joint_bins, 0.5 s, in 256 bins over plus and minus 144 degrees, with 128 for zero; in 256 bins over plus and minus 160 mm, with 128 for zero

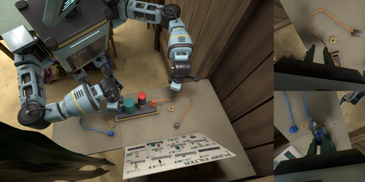R joints 109 25 -88 104 84 -91 -147, 465 -72 113, 1 0 -100, -72 70 -1, 17. L joints 118 34 -99 76 -87 83 -111, 600 237 113, 0 1 -100, 46 -89 -1, 28. Torso joints 419. Base. Camera 813 -169 889, -40 27 -87, 65 76 -6

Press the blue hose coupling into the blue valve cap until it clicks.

127 128 128 128 127 128 128 21 128 128 128 128 128 128 128 65 128 128 128 128
